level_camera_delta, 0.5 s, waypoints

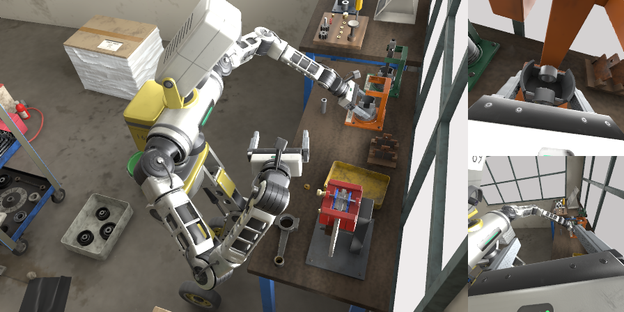R 41 739 672, 16 18 97, 99 -9 -15, 110. L 416 1153 1171, 78 57 -26, -31 0 -95, 82. Base. Camera 1989, -8 76 64, 100 10 0

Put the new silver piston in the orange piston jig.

R500500500 L506503496500500500490
